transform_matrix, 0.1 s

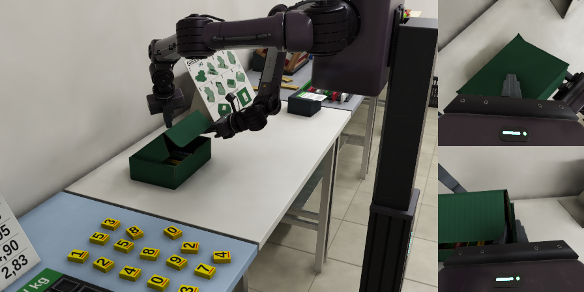R 556 -98 109, 93 1 -36, 1 -100 2, 18. L 622 10 159, 13 -34 -93, -74 -66 14, 0. Base. Camera -213 1346 783, 40 -82 -41, -90 -44 0
right matrix: 0.355 0.014 0.935 0.556 0.019 -1.000 0.008 -0.098 0.935 0.015 -0.356 0.109; gripper: 0.018
left matrix: 0.664 -0.736 0.130 0.622 -0.666 -0.662 -0.344 0.010 0.339 0.142 -0.930 0.159; gripper: 0.000
base: 0.000 0.000 0.000

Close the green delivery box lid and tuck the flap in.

right matrix: 0.362 0.013 0.932 0.542 0.015 -1.000 0.008 -0.100 0.932 0.011 -0.362 0.115
left matrix: 0.663 -0.737 0.129 0.621 -0.667 -0.660 -0.345 0.009 0.339 0.143 -0.930 0.157; gripper: 0.001
